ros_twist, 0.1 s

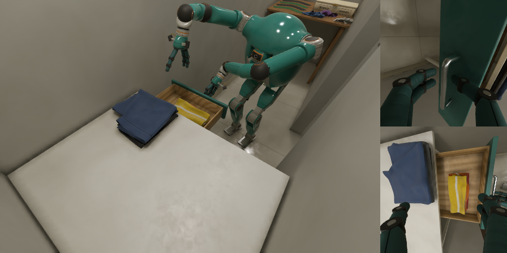R 709 -130 1010, 28 6 -96, -93 -23 -28, 126, tips 0 -75 146, 12 73 146, -12 74 146. L 497 -105 724, 72 -1 -69, 68 17 71, 28, tips 0 23 145, 12 -22 147, -12 -22 147. Base. Camera 1181 544 1490, -42 -50 -76, -78 63 2

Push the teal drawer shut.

right_twist: {linear: {x: 0.000, y: 0.000, z: 0.000}, angular: {x: 0.00, y: 0.00, z: 0.00}}
right_gripper: {position: 0.126}
right_thumb: {thumb_x: 0.000, thumb_y: 0.000, thumb_z: 0.000}
right_index: {index_x: 0.000, index_y: 0.000, index_z: 0.000}
right_middle: {middle_x: 0.000, middle_y: 0.000, middle_z: 0.000}
left_twist: {linear: {x: 0.017, y: -0.001, z: -0.020}, angular: {x: 0.00, y: 0.00, z: 0.00}}
left_gripper: {position: 0.028}
left_thumb: {thumb_x: 0.000, thumb_y: 0.000, thumb_z: 0.000}
left_index: {index_x: 0.000, index_y: 0.000, index_z: 0.000}
left_middle: {middle_x: 0.000, middle_y: 0.000, middle_z: 0.000}
cmd_vel: {linear: {x: 0.000, y: 0.000}, angular: {z: 0.00}}
